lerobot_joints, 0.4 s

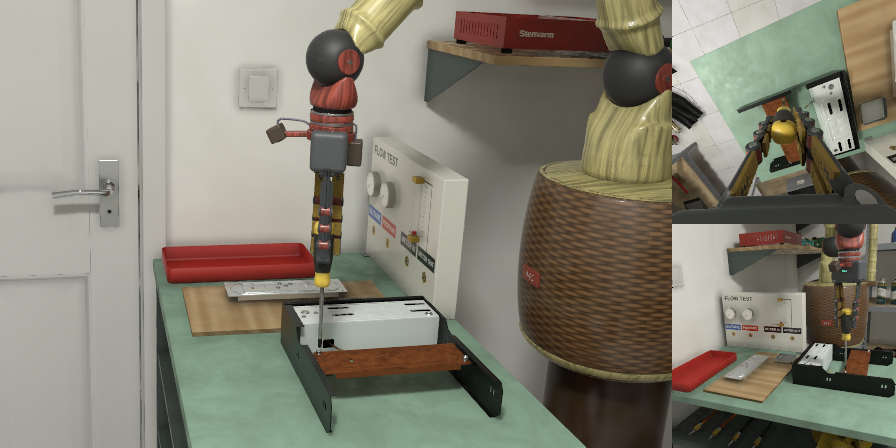R joints -15 26 32 77 0 46 -146, 649 164 237, 0 -1 -100, -32 -95 1, 31. Torso joints 417. Camera 976 1344 620, -27 -92 -27, -96 26 5
{"j1.pos": -14.8, "j2.pos": 25.7, "j3.pos": 31.6, "j4.pos": 76.8, "j5.pos": -0.3, "j6.pos": 45.7, "j7.pos": -146.4, "grip.pos": 23, "t1.pos": 417.5}

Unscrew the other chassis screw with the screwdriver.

{"j1.pos": -14.9, "j2.pos": 26.1, "j3.pos": 31.5, "j4.pos": 76.3, "j5.pos": -0.4, "j6.pos": 46.1, "j7.pos": -91.7, "grip.pos": 16, "t1.pos": 417.5}
